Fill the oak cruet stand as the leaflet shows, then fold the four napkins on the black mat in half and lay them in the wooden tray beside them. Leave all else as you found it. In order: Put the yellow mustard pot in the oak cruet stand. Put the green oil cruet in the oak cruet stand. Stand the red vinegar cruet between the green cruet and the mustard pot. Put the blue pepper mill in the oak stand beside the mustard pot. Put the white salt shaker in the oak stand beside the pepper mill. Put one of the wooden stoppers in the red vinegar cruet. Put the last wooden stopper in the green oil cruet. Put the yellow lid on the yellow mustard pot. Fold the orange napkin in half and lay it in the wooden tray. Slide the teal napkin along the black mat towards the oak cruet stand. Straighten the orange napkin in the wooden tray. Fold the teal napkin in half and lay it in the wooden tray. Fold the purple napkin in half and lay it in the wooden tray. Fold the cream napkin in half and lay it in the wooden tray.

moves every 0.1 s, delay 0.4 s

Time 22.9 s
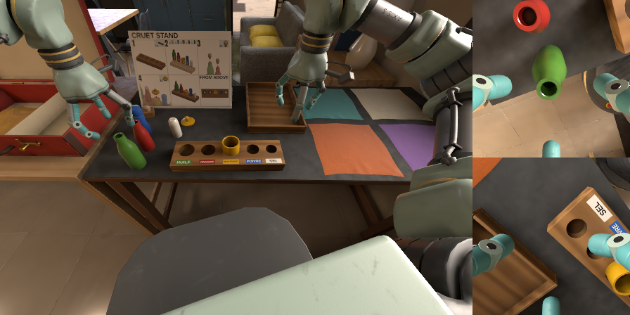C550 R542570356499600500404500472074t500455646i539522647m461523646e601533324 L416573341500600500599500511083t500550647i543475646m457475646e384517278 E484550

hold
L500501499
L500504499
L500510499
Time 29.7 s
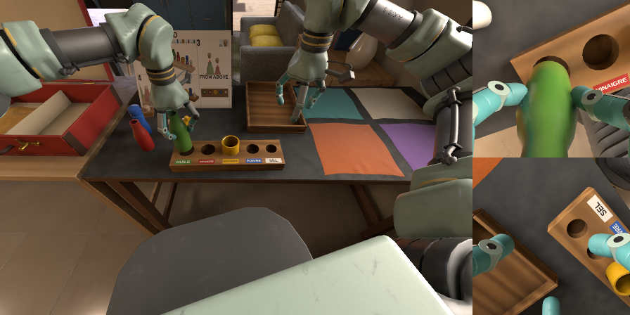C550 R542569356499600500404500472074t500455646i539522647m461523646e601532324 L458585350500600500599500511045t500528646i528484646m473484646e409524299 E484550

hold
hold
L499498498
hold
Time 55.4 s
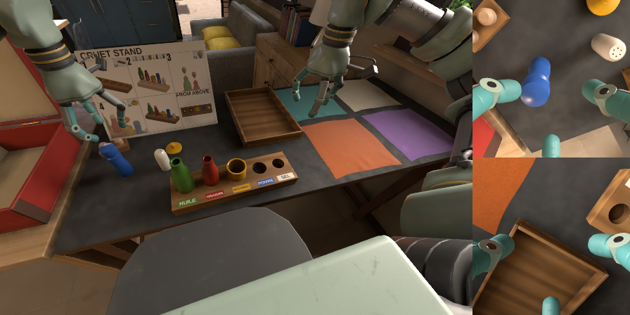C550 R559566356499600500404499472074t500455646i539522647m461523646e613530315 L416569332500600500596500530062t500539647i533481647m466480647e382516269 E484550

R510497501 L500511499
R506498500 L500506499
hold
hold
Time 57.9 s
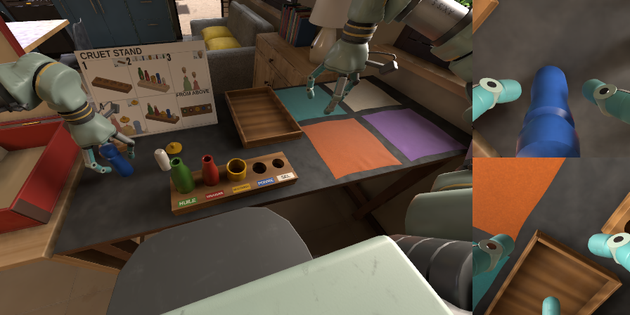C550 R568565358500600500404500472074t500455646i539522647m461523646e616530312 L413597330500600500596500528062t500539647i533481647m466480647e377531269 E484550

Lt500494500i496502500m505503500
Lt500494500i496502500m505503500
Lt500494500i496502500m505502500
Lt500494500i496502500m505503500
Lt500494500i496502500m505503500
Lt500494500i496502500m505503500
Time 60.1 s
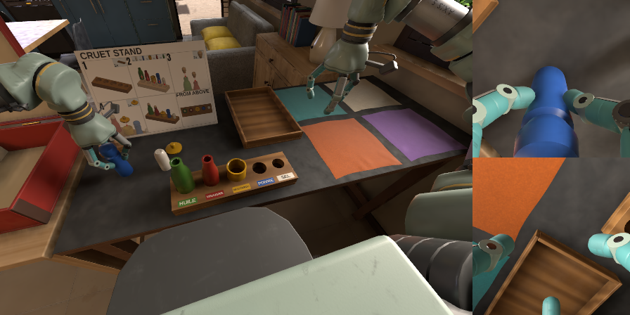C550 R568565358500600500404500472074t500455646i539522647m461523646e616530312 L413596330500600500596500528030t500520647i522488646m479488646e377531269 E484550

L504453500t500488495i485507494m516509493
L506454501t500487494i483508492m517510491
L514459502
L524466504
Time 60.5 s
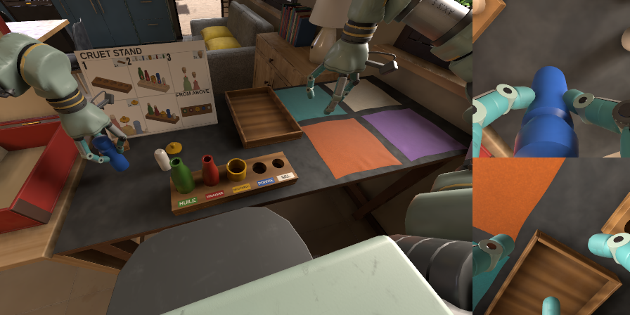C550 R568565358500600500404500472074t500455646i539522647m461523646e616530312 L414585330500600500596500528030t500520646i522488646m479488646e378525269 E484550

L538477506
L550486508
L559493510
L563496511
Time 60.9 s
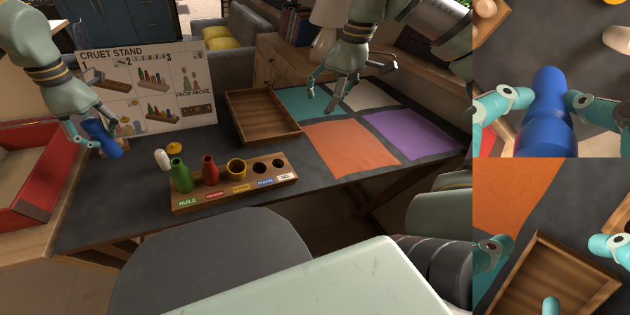C550 R568565358500600500404500472074t500455646i539522647m461523646e616530312 L417572331500600500596500528030t500520646i521487646m479488646e382517270 E484550

L565497511
L565497511
L565497511
L565497511
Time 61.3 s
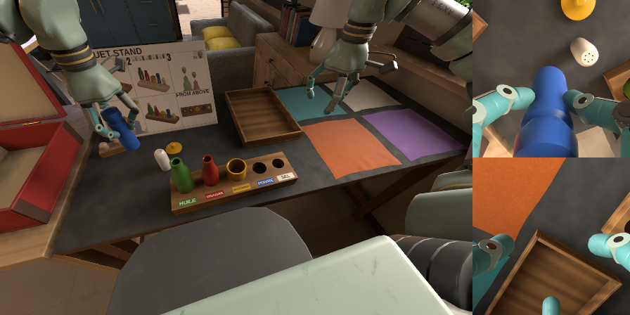C550 R568565358500600500404500472074t500455646i539522647m461523646e616530312 L435569335500600500596500528029t500520646i521487646m479488646e392514279 E484550

L565498510
L565498510m518509492
L564498509
L563498507
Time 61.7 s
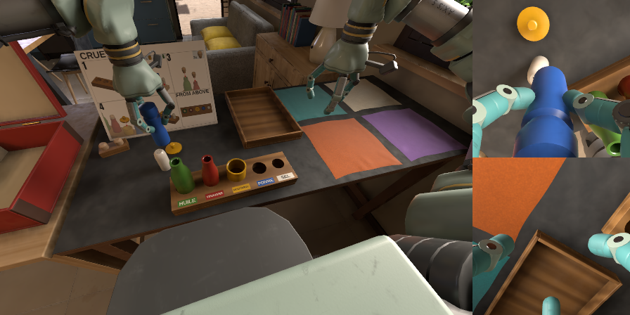C550 R568566358500600500404500472074t500455646i539522647m461523646e616530312 L456568339500600500596500528029t500520646i521487646m479488646e406513289 E484550

L560498501
L557499495e546506515
L554500487
L551501482
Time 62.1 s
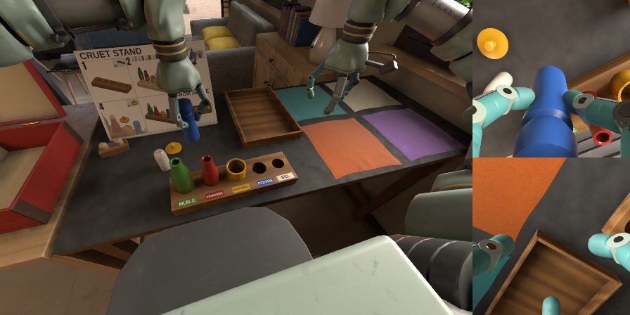C550 R565570363500600500404500472074t500455646i539522647m461523646e613534317 L474573347500600500596500528030t500519646i521487646m479488647e420517302 E484550

L550502478
L549502477
L549502476
L548502477
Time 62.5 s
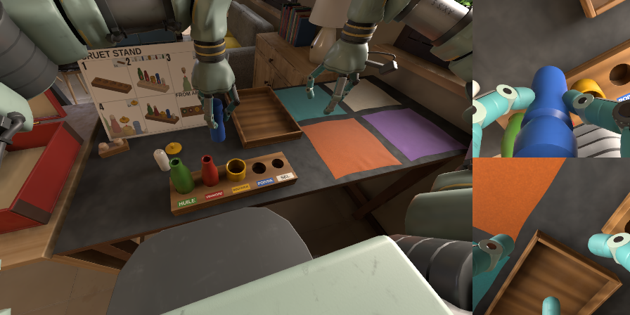C551 R564571359500600500404500471074t500455646i539522647m461523646e612535313 L491574341500600500596500529030t500519646i521487646m479488647e433519301 E484550

L543505479
L537508482
L526514487
L517519491
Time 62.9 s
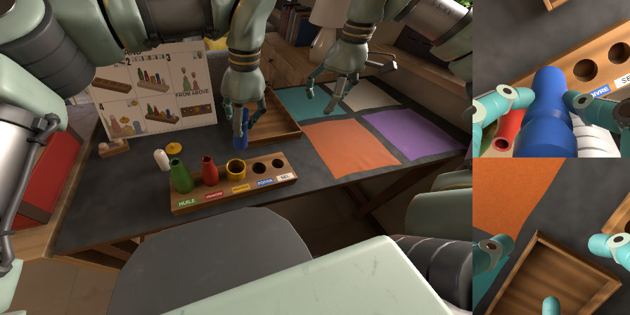C551 R564571359500600500404500471074t500455646i539522647m461523646e612535313 L507575334500600500596500529030t500519646i521487646m479488647e444519303 E484550

L508524494
L503526496
L500526498
L499523499
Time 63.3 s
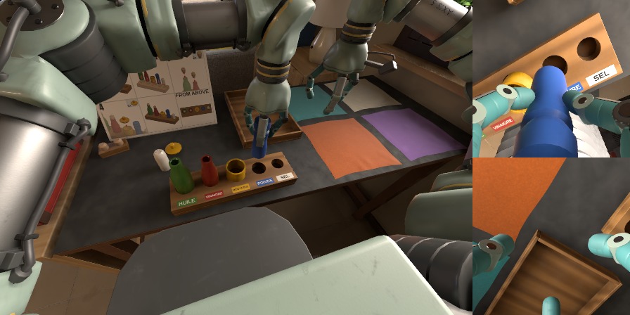C551 R564571359500600500404500471074t500455646i539522647m461523646e612535314 L518579330500600500596500529030t500519646i521487646m479488647e452522304 E484550

L500517499
L500511498
L499506498
L499502498
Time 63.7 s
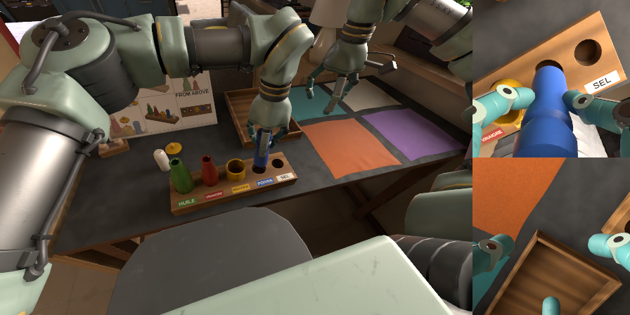C551 R564571359500600500404500471074t500455646i539522647m461523646e612535314 L519588329500600500596500529030t500519646i521487646m479488647e452527305 E484550

Lt500489495i483507492m518509491
hold
hold
hold
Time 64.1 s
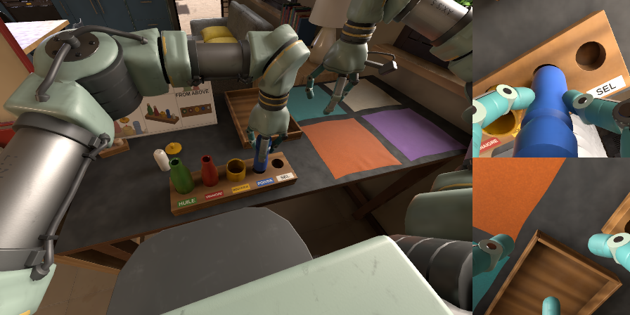C551 R564571359500600500404500471074t500455646i539522647m461523646e612535314 L519591329500600500596500529030t500519646i521487646m479488647e452530306 E484550

L499499499
L498499499
L498500498
L498502498
L498504498
L498507498
L499509498
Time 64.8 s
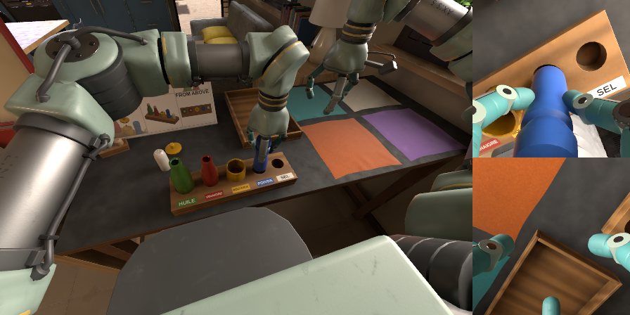C551 R564571359500600500404500471074t500455646i539522647m461523646e612535314 L519591329500600500596500529030t500519646i521487646m479488647e452530306 E484550

L499510498
L500510499
L500510499
L499509499
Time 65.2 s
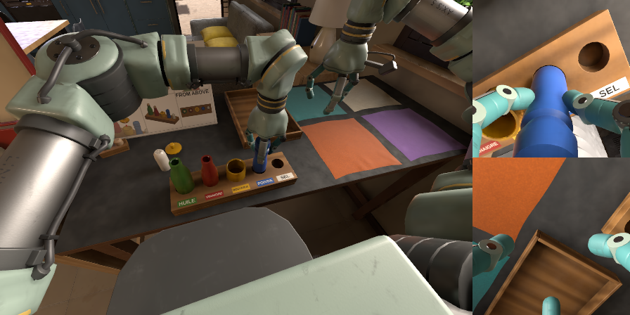C551 R564571359500600500404500471074t500455646i539522647m461523646e612535314 L518593329500600500596500529030t500519646i521487646m479488647e451531306 E484550

L499506498
L499504498
hold
hold
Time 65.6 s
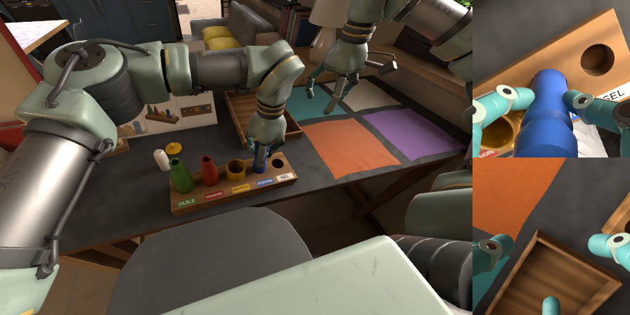C551 R564571359500600500404500471074t500455646i539522647m461523646e612535314 L518597329500600500596500529030t500519646i521487646m479488647e451534307 E484550

hold
Lt500494498i491504497m510504497
Lt500499500i499500500m501500500
Lt500502500i501499500m499499500
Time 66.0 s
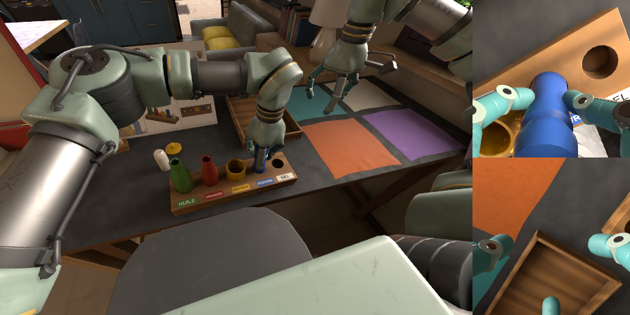C551 R564571359500600500404500471074t500455646i539522647m461523646e612535314 L518599329500600500596500529030t500520646i521487646m479488647e451534307 E484550

Lt500503500i502499500m498499500
L499500499t500504500i503498500m497498500
Lt500510500i507496500m493496500
Lt500514500i510495500m491495500
Li507497500
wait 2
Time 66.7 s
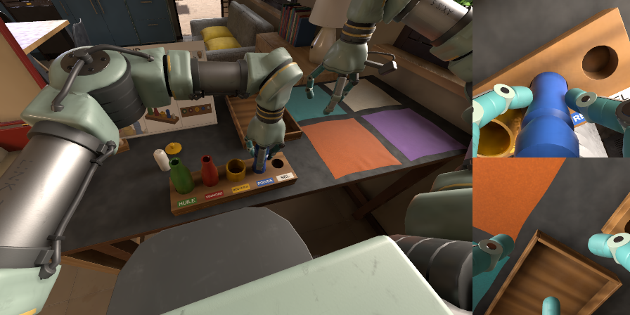C551 R564571359500600500404500471074t500455646i539522647m461523646e612535314 L518599329500600500596500529037t500524647i524485646m476486647e451535307 E484550

hold
hold
L499495498
L499490498
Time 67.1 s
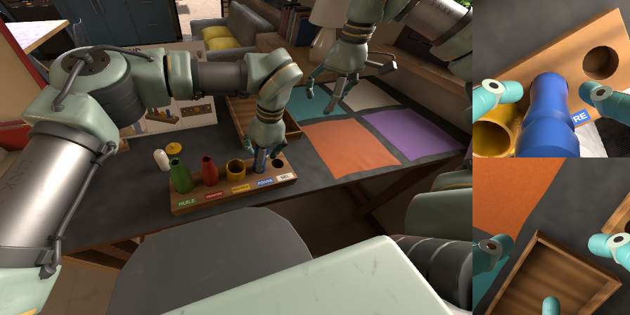C551 R564571359500600500404500471074t500455646i539522647m461523646e612535314 L518599329500600500596500529058t500537647i532482646m468482647e451535307 E484550

L499480498
L499472498e502488497
L498463498e502481495
L498458499
L494457500
L489460502
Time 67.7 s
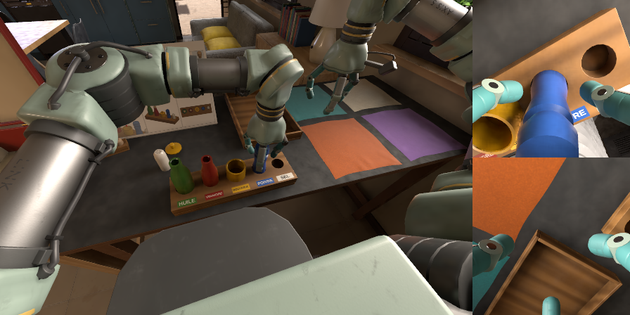C551 R564571359500600500404500471074t500455646i539522647m461523646e612535314 L518596329500600500596500529058t500537647i532482646m468482647e451532306 E484550

L477467506
L465474511
L452482516
L443488519
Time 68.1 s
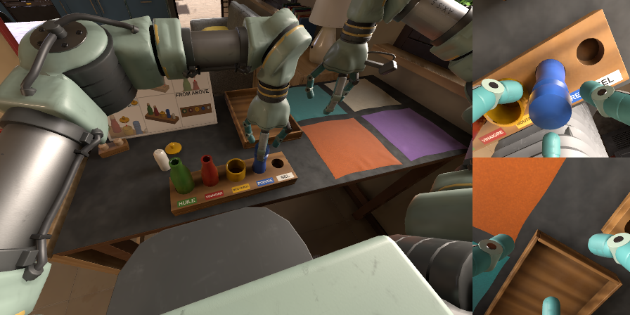C550 R564570362500600500404500472074t500455646i539522647m461523646e613534317 L518582333500600500596500528058t500537647i532482646m468482647e451523308 E484550

L438492521
L437493522
L437493522
L436493521
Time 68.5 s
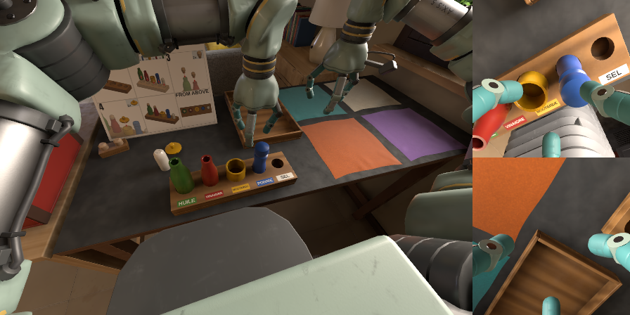C550 R564570363500600500404500472074t500455646i539522647m461523646e612534317 L506575337500600500596500528058t500537647i532482646m468482647e440519307 E484550

L435495519
L434497516
L434500513
L433502510
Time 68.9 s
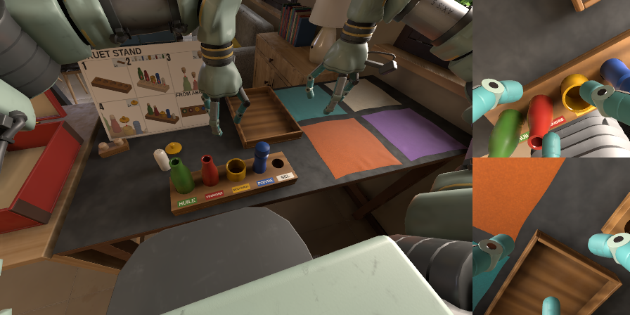C550 R565570362500600500404500472074t500455646i539522647m461523646e613534317 L487573345500600500596500528058t500537647i532482646m468482647e427517304 E484550

L433504508e463508487
L433504507e465509487
L433505507
L433505507
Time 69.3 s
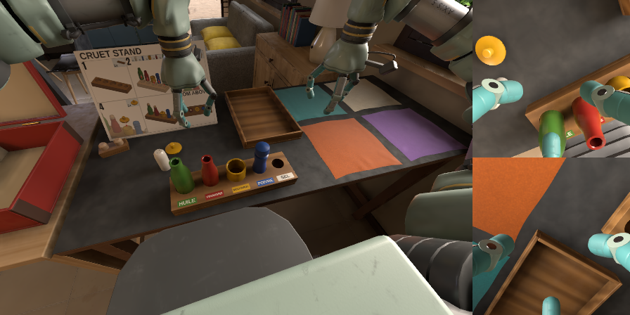C550 R565570362500600500404500472074t500455646i539522647m461523646e613534317 L466572350500600500596500528058t500537647i532482646m468482647e414517299 E484550

L433505506
L432505506
L432504506
L433505506
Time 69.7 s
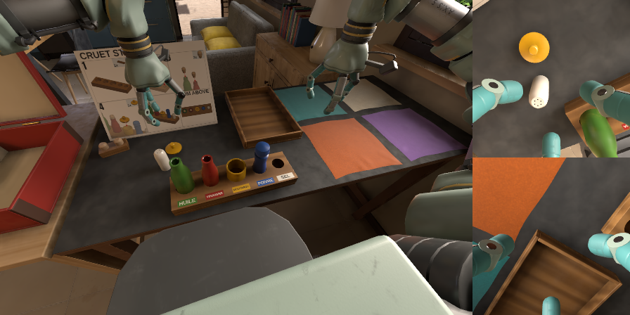C550 R565570363500600500404500472074t500455646i539522647m461523646e613534317 L444574353500600500596500528058t500537647i532482646m468482647e402520294 E484550

L436506506
L441509506
L451514507
L461519507
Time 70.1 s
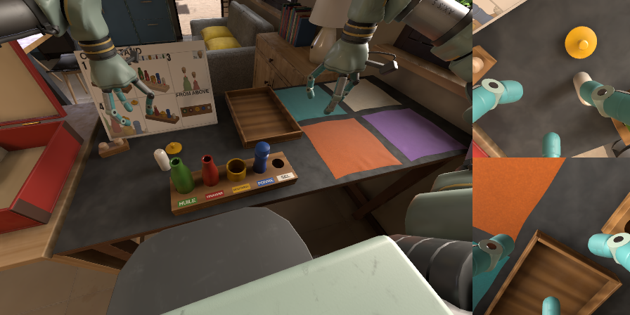C550 R568565358500600500404500472074t500455646i539522647m461523646e616530312 L425571351500600500596500528058t500537647i532482646m468482647e398516285 E484550

L474525507
L483529507
L490530506
L493528505
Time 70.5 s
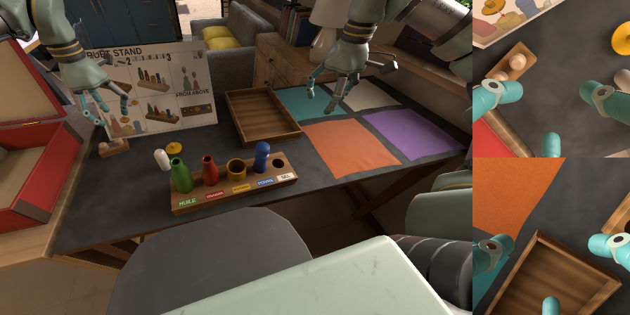C550 R568565358500600500404500472074t500455646i539522647m461523646e616530312 L407575354501600500596499528058t500537647i532482646m468482647e394520284 E484550

L496521504
L497515502
hold
L499503499
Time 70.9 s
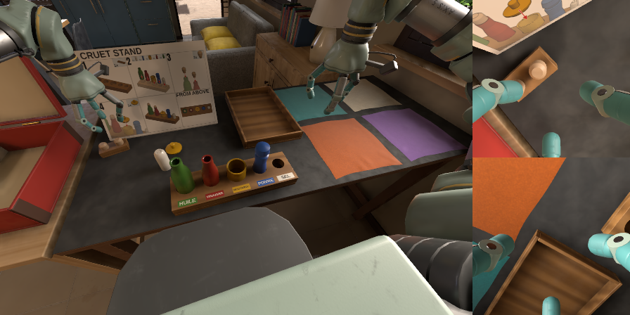C550 R568565358500600500404500472074t500455646i539522647m461523646e616530312 L402584356500600500596500528058t500537647i532482646m468482647e394526286 E484550

hold
hold
hold
R494498498500499500500t500505500i496498500m504497500
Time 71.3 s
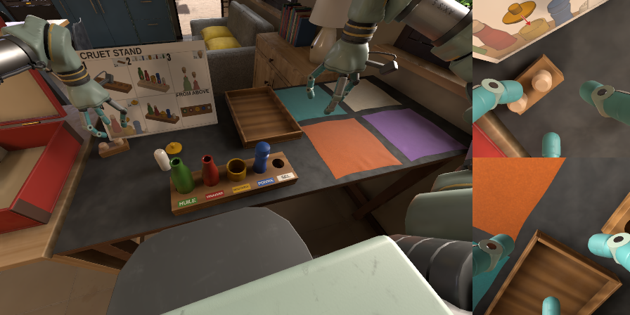C550 R568565358500600500404500472074t500455646i539522647m461523646e617530312 L401589357500600500596500528058t500537647i532482646m468482647e394528287 E484550

R487498496500498500500
R473499494500495500500i496498500
R461499492500493500500t500503500i496498500m504498500
R448499490500491500500t500504499i495497499m505498499
R440499488500490500500t500502500i498499500m502499500
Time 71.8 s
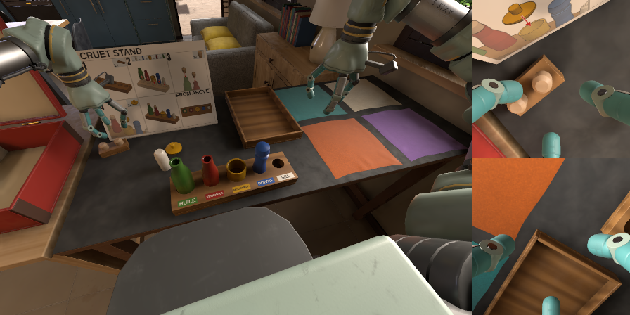C550 R567565358500600500404500471068t500459646i537521647m463521646e616529313 L401589358500600500596500528058t500537647i532482646m468482647e394529287 E484550

R436500487500489500500t500504499i495497499m505497499
R434499487500488500500t500500501i501500501m500500501
R433499487500488500500
R433499487500488500500t500498501
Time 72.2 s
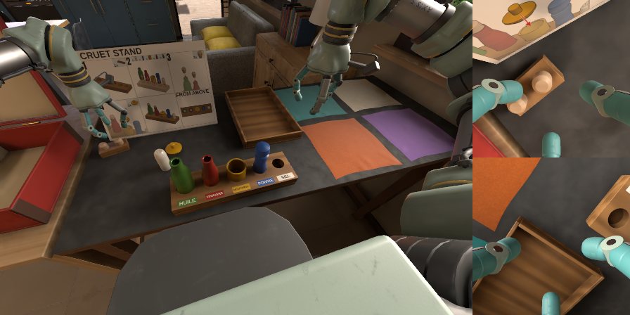C550 R552566355500600500407500463059t500462646i532519646m467519646e608529319 L401589358500600500596500528058t500537647i532482646m468482647e394529287 E484550

R433500487500488501500i501501500
R434500487500488501500
R434500487500488501500
R434499487500488501500
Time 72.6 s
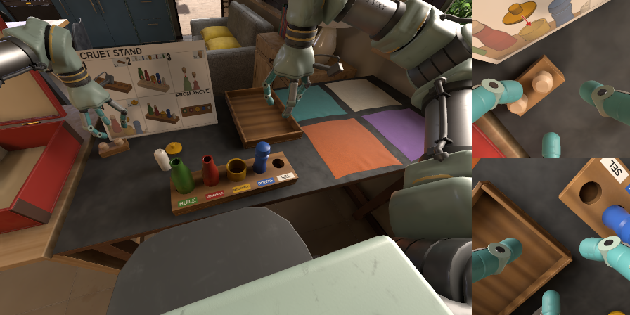C550 R531566352501600500413501451059t500462647i533519647m468519647e593528328 L401589357500600500596500528058t500537647i532482646m468482647e394528286 E484550

R434500487500488500500
R434500487500488500500
R434500487500488500500
R434500487500488501500
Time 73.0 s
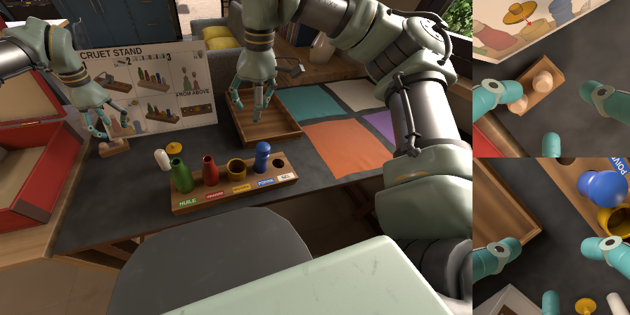C550 R510566348500600500420500440060t500462647i533519647m468519647e575527334 L401589357500600500596500528058t500537647i532482646m468482647e394528286 E484550

R435500487500488501500
R437501487501489501500
R441504488501489501500e441503493
R445507489501490501500e445505491
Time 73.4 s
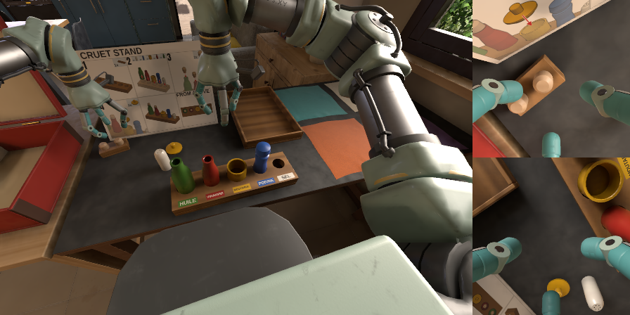C550 R488566344501600500429500429060t500462647i533519647m468519647e555525336 L401589357500600500596500528058t500537647i532482646m468482647e394528286 E484550

R450510489500490501500e449507490
R453511490500491500500e452508488
R456512490500491500500
R458513491500491500500
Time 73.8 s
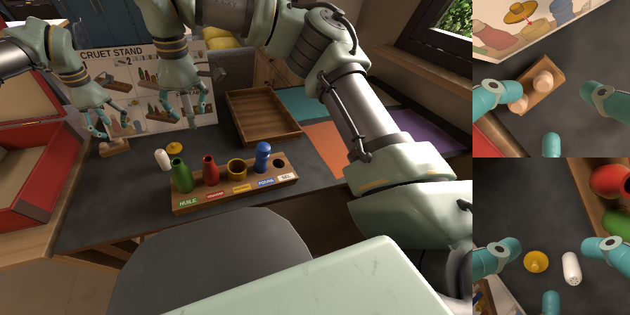C550 R468568340500600500439500421060t500462647i533519647m468519647e536525334 L401589357500600500596500528058t500537647i532482646m468482647e394528286 E484550

R464516492501493501500
R471519493501494501500
R482522495
R491524497
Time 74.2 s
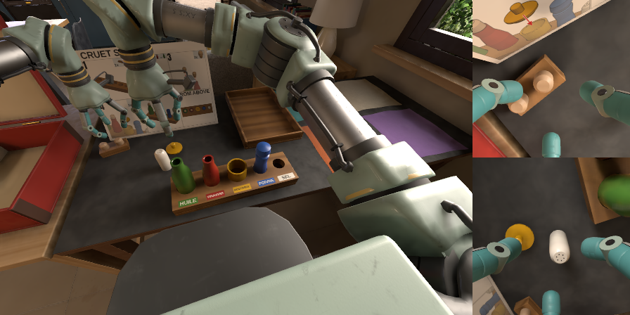C550 R453572338501600500447500415060t500462647i533519647m468519647e521527330 L401589357500600500596500528058t500537647i532482646m468482647e395528286 E484550

R497525498
R500523498
R501518499
R501512499
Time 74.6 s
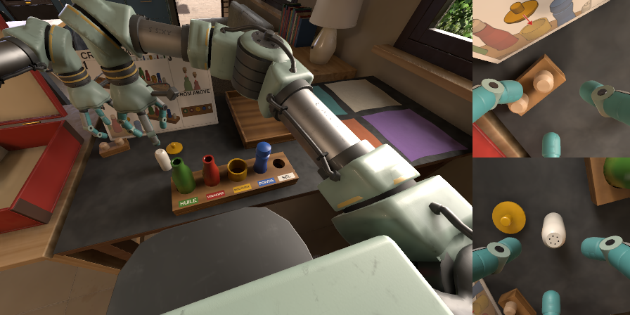C550 R443581340500600500452500413060t500462647i533519647m468519647e512534331 L399592361500600500596500528058t500537647i532482646m468482647e392531290 E484550

R501507499
hold
hold
hold
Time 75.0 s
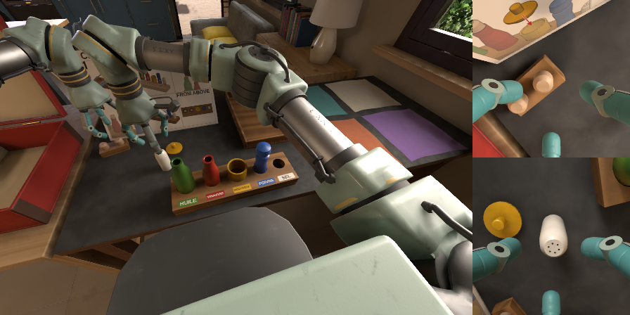C550 R445586336500600500452500413060t500462647i533519647m468519647e514536328 L401589357500600500596500528058t500537647i532482646m468482647e395528286 E484550

hold
hold
R502498499
R503498499
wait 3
R502501500
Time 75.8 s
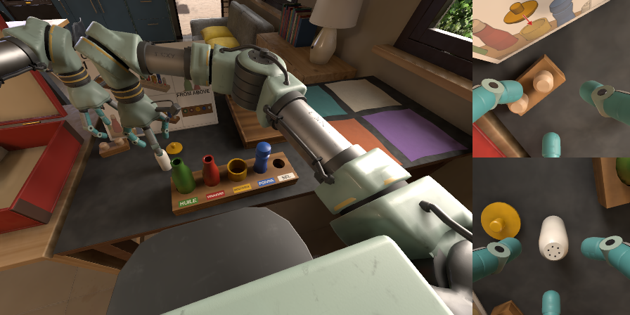C550 R442589339500600500452500412060t500462647i533519647m468519647e512539332 L399592361500600500596500528058t500537647i532482646m468482647e392531290 E484550

R502504500
R502510500
R502515499
R502520499
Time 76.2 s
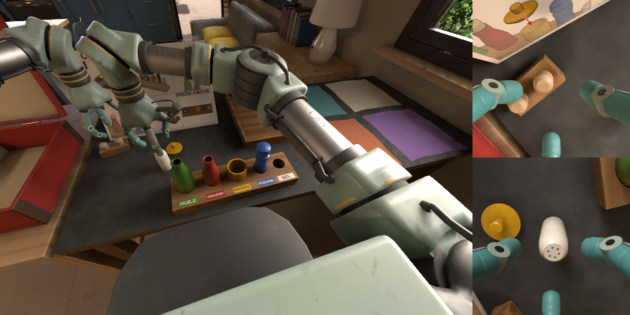C550 R445587336500600500452500413060t500462647i533519647m468519647e515537329 L401589357500600500596500528058t500537647i532482646m468482647e395528286 E484550

R502523499
R502523499
R502522499
R502516499
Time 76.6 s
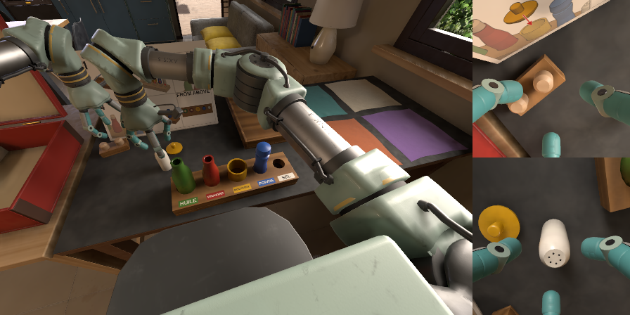C550 R443594339500600500452500412060t500462647i533519647m468519647e513542333 L399592361500600500596500528058t500537647i532482646m468482647e392531290 E484550

R501511499
R501506499
hold
hold
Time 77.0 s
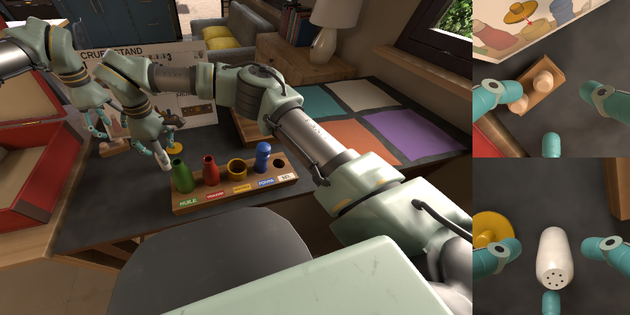C550 R445599336500600500452500412060t500462647i533519647m468519647e516545330 L401589357500600500596500528058t500537647i532482646m468482647e395528286 E484550

hold
hold
Rt500505500i495497500m505497500
hold
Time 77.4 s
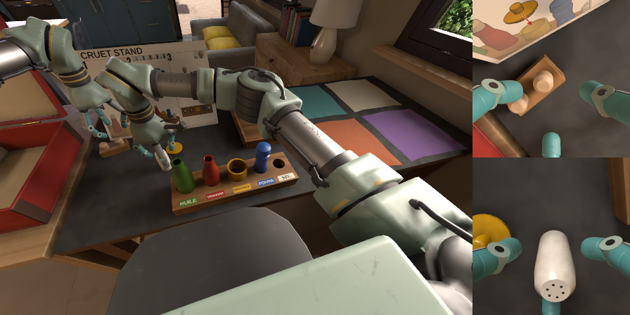C550 R445601336500600500452500413060t500462647i533519647m468519647e515546330 L401589357500600500596500528058t500537647i532482646m468482647e395528286 E484550

Rt500505500
Rt500505500i495497500m505497500
Rt500505500i495497500m505497500
Rt500505500i495497500m505497500
Rt500505500i495497500m505497500
Rt500505500i495497500m505497500
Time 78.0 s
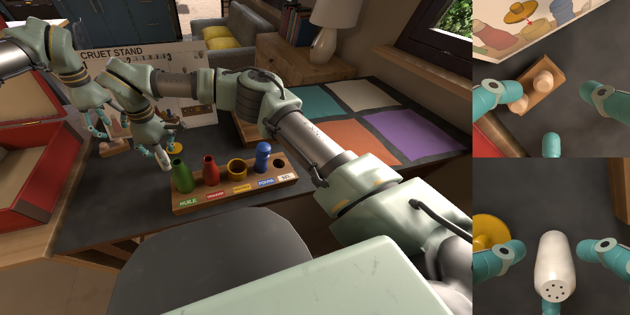C550 R445601336500600500452500413049t500467647i528516647m472516647e515546330 L401589357500600500596500528058t500537647i532482646m468482647e395528286 E484550

Rt500505500i495497500m505497500
Rt500505500i495497500m501500500
Rt500505500i500500499
Rt500505500
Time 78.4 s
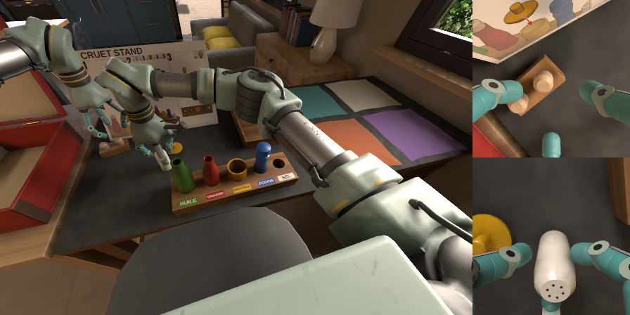C550 R445601336500600500452500413036t500474647i523513647m478513647e515546330 L401589357500600500596500528058t500537647i532482646m468482647e395528286 E484550

Rt500505500m501500499
Rt500503499i493496498m506496498
Rt500507496i486492495m513492494
Rt500511494i480489491m519489491
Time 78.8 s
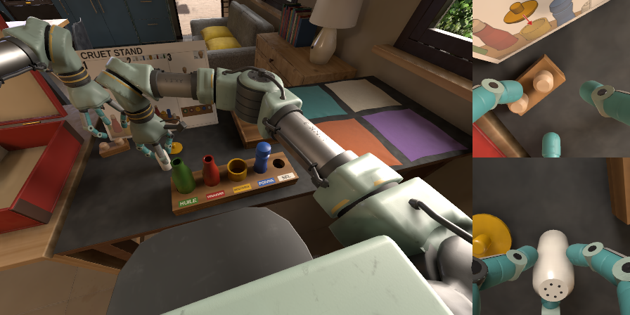C550 R443603339500600500452500412031t500479647i521512647m478512647e513549333 L399592361500600500596500528058t500537647i532482646m468482647e392531290 E484550

Rt500512494
hold
hold
R502494499
